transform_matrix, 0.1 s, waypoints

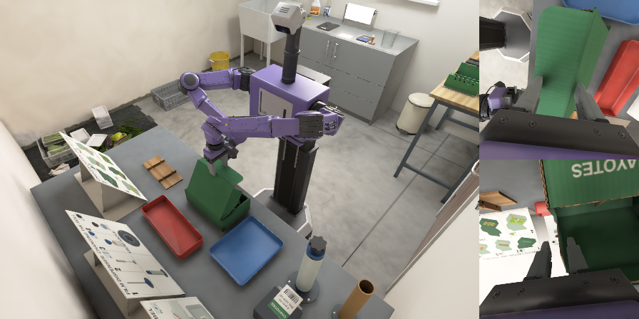R 463 -87 139, 96 7 -28, -8 100 -3, 30. L 497 30 228, -3 0 -100, 100 4 -3, 58. Base. Camera 986 694 1066, -48 -53 -70, -73 68 -1
right matrix: -0.275 -0.082 0.958 0.463 -0.053 0.996 0.070 -0.087 -0.960 -0.031 -0.278 0.139; gripper: 0.030
left matrix: -0.037 0.999 -0.031 0.497 0.999 0.037 0.003 0.030 0.004 -0.031 -1.000 0.228; gripper: 0.058
base: 0.000 0.000 0.000

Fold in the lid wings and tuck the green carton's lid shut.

right matrix: -0.293 -0.096 0.951 0.506 -0.062 0.995 0.082 -0.085 -0.954 -0.035 -0.297 0.132
left matrix: -0.037 0.999 -0.028 0.497 0.999 0.037 0.003 0.030 0.004 -0.028 -1.000 0.228
base: 0.000 0.000 -0.001
